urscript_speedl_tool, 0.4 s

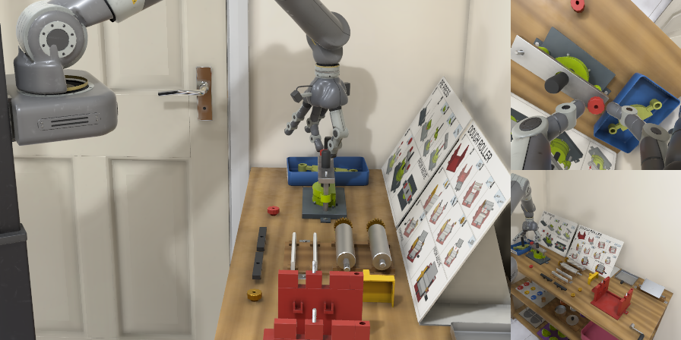R 171 619 2010, 0 100 0, -50 0 87, 32, tips 0 -29 175, 30 125 157, 0 27 178, -30 122 159. Base. Camera 1551, 0 32 95, 100 0 0

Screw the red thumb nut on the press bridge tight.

speedl(in_tool([0.000, 0.002, 0.007, 0.00, 0.00, -2.02]), a=5)
rq_move(201)
set_thumb([0.000, 0.000, 0.000])
set_index([0.000, 0.000, 0.000])
set_middle([0.000, 0.000, 0.000])
set_ring([0.000, 0.000, 0.000])
set_base([0.000, 0.000, 0.000])
